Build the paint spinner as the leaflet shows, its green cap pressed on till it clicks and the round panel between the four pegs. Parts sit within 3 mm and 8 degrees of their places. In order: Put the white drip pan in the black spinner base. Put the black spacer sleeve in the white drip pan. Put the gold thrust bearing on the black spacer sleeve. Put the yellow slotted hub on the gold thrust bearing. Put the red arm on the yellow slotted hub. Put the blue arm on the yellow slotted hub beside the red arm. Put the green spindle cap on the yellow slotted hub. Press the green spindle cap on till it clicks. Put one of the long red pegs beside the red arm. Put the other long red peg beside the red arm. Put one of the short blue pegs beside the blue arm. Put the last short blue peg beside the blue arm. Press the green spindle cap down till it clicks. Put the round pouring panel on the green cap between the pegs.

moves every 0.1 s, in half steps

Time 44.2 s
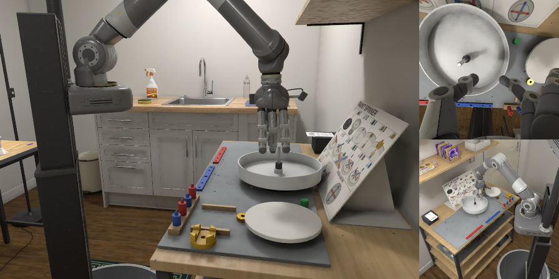C515 R546565478504600495488495401044t500465676i530623659m500532678r470623659e474434521

R484508480500466500500
R485508482500466500500
R486508481502464501500
R484510480502464501500
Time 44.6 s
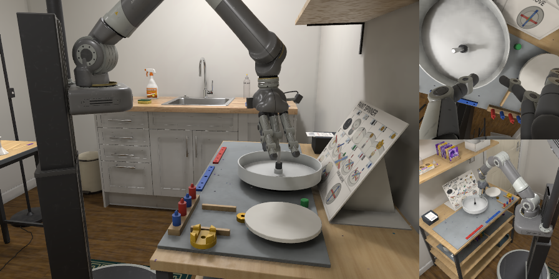C515 R543567474505600496517496401044t500465676i530623659m500532678r470623659e472434514

R484510480500466500500
R484508480500466500500
R484508480500464500500
R484510480500464500500
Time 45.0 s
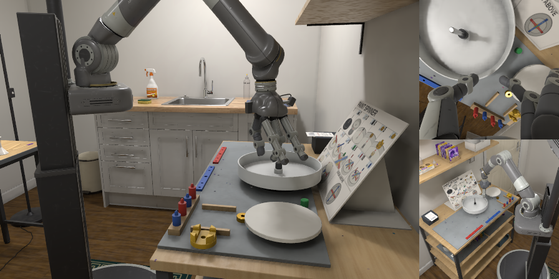C515 R541569469505600498540496408044t500465676i530623659m500532678r470623659e470433507

R484510480500466500500
R484508480500466500500
R486508481499464502500
R486508481499464502500
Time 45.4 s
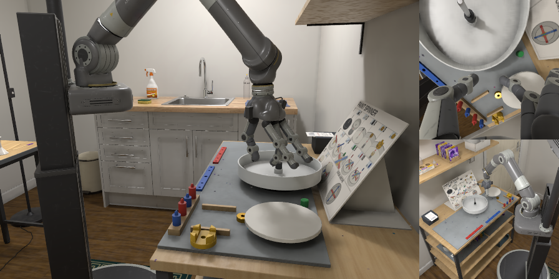C515 R538571464505600499566496425044t500465676i530623659m500532678r470623659e469434501

R486510481500464500500
R484508480500466500500
R482508479500466500500
R486508481500464500500
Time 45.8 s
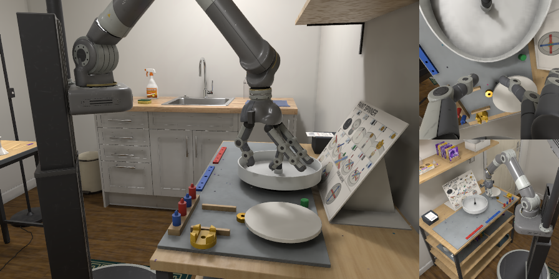C515 R535573459504600501584497446044t500465676i530623659m500532678r470623659e467435495

R484510480499464502500
R484510480499466502500
R486508481500466500500
R486508481500464500500
